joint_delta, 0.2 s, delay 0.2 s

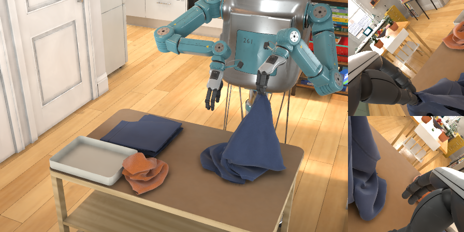R joints 70 31 -86 120 32 -91 86, 436 -79 1003, 0 0 -100, 100 0 0, 60, tips 15 9 124, 21 84 125, 4 84 126. L joints 44 21 -30 124 25 -103 30, 479 126 1120, 13 -3 -99, -96 25 -13, 0, tips 15 -44 126, 22 -58 126, 4 -54 126. Torso joints 402. Base. Camera 2005 471 1829, -80 -37 -47, -42 91 0

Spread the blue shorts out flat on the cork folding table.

R500500500500500500500499t500500500i500501500m500500499 L571484524503524455499500t501483494i499511496m500506497 B500500500
